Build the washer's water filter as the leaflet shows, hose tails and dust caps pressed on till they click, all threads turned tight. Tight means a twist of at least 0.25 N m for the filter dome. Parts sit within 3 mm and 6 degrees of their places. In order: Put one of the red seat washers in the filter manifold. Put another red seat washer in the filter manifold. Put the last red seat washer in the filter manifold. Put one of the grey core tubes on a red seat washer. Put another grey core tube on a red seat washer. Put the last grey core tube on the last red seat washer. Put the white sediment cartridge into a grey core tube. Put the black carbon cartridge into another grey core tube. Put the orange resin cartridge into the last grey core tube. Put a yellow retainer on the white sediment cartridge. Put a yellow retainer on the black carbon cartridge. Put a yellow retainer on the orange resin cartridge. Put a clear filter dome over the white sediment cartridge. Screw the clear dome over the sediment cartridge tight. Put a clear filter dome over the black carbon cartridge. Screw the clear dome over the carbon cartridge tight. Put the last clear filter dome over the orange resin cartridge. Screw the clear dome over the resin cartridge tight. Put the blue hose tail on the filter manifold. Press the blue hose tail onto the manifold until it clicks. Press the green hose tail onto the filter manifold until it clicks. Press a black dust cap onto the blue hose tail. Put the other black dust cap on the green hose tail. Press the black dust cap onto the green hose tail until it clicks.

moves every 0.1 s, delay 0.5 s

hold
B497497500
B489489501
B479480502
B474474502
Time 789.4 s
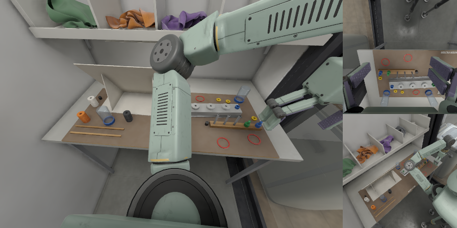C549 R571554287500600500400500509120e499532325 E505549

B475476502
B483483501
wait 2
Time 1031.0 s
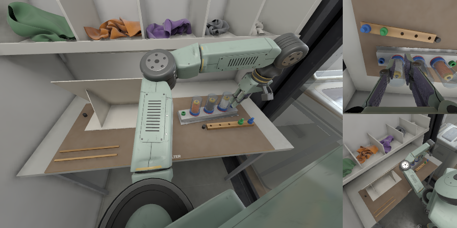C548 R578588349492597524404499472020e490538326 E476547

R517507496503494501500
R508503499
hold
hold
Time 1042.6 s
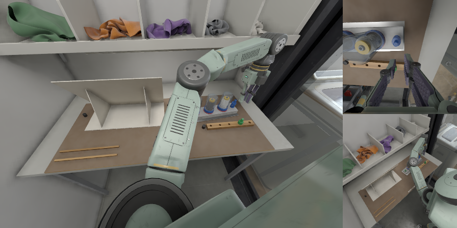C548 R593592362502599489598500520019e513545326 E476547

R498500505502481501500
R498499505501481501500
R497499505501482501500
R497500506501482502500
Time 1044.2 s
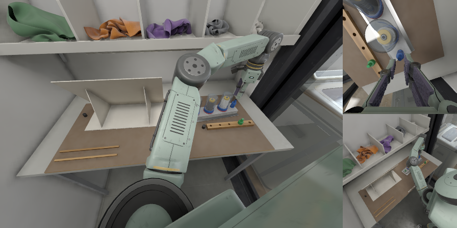C548 R589592370500600500530500595019e512540324 E476547

R500513499500500501495
R500516499
R501514499
R500512500
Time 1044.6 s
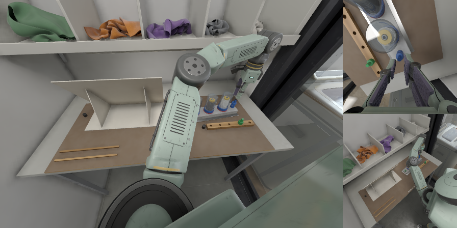C548 R589592371500600500528500596019e512540324 E476547

R500509500
R500508500
R500508500
R500507500
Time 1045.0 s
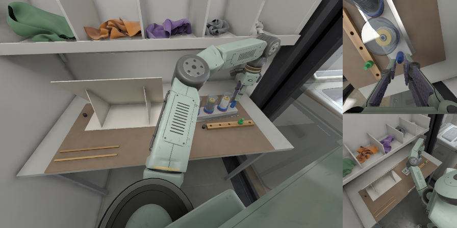C548 R589596370499600500528500596015e511541325 E476547

R500506500
R500505500
hold
R500505500499500500486
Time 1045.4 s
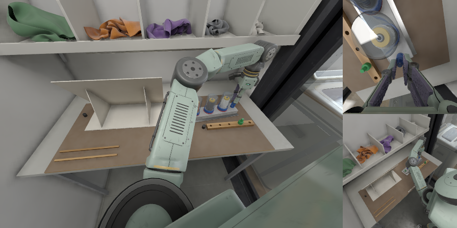C548 R589600370499600500528500596014e511543325 E476547

hold
hold
hold
hold
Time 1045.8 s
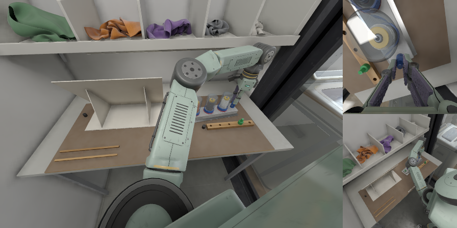C547 R589602371500600500528500596014e510544326 E476547

hold
hold
hold
hold
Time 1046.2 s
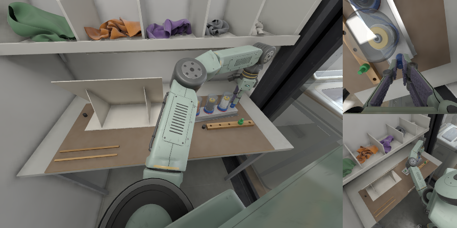C547 R589602371500600500528500596010e510544326 E476547

hold
R500509500
R500513500
R500518500
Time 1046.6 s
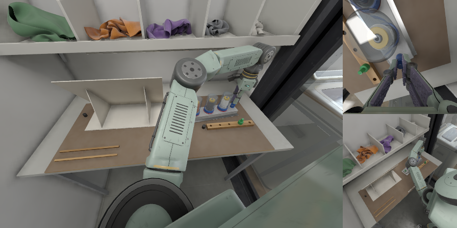C547 R589602371500600500528500596009e510544326 E476547

R500521500
R500521500
hold
R501502501500500500500
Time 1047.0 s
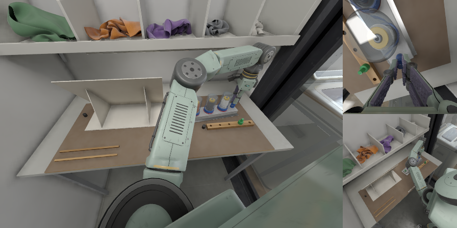C547 R589602371500600500528500596009e510544326 E476547

hold
hold
hold
hold
